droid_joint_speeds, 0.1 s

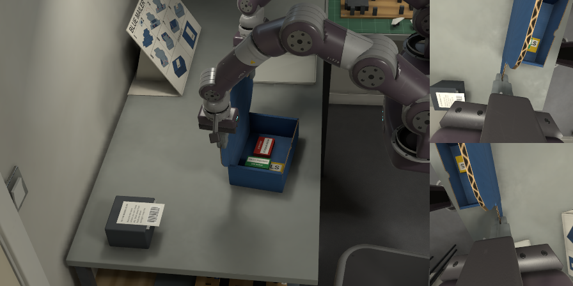R joints 0 46 15 75 14 45 -99, 544 -151 201, 0 17 -98, 100 -2 0, 2. L joints 0 52 2 83 15 43 -100, 546 153 202, 1 -17 -99, -100 -1 -1, 2. Torso joints 813. Base. Camera 160 1284 1321, 25 -69 -68, -96 -28 -7

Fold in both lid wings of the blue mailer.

[-0.02, -0.30, 0.18, 0.40, 0.13, -0.47, 0.73, 1.00, -0.01, -0.29, 0.16, 0.41, 0.15, -0.48, 0.68, 1.00, -0.001, 0.000, 0.000, 0.00]
